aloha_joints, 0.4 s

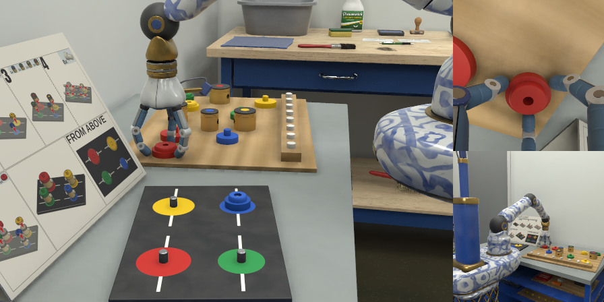R joints 3 57 9 69 -9 54 -83, 642 21 25, -1 0 -100, 1 100 0, 58, tips 0 -36 147, 33 19 146, -32 19 147. Torso joints 578. Base. Camera 318 1038 399, 18 -92 -34, -98 -19 0
[0.050, 1.003, 0.151, 1.212, -0.153, 0.944, -1.441, 0.41, 0.000, -0.036, 0.147, 0.033, 0.019, 0.146, -0.032, 0.019, 0.147, 0.578, 0.000, 0.000, 0.000]

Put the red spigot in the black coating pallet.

[0.050, 1.003, 0.150, 1.211, -0.153, 0.945, -1.441, 0.25, 0.000, -0.019, 0.142, 0.014, 0.008, 0.141, -0.012, 0.008, 0.140, 0.578, 0.000, 0.000, 0.000]
